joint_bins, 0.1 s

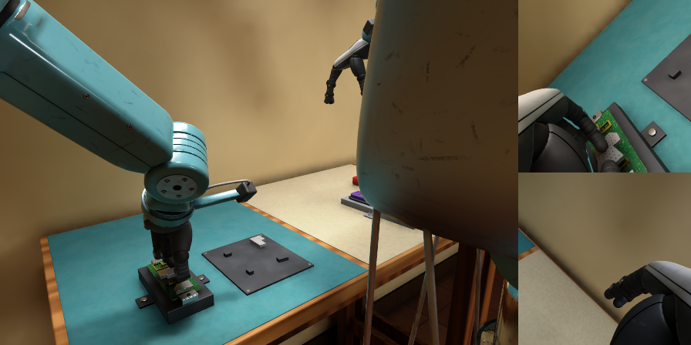R joints 25 27 -9 112 23 -92 18, 491 -285 266, 0 0 -100, 100 0 0, 96, tips 15 -12 123, 21 106 124, 4 106 125. L joints 65 43 -123 102 2 -51 110, 397 219 38, 0 0 -100, -100 5 0, 6, tips 18 -32 106, 18 -60 108, 7 -45 63. Torso joints 471. Base. Camera -50 381 318, 78 -57 -26, -60 -80 -3

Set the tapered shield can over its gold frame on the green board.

128 128 128 128 128 128 128 255 128 128 128 128 128 128 128 128 128 126 127 128 126 127 129 129 0 128 128 128 128 128 128 128 128 128 128 128 128 128
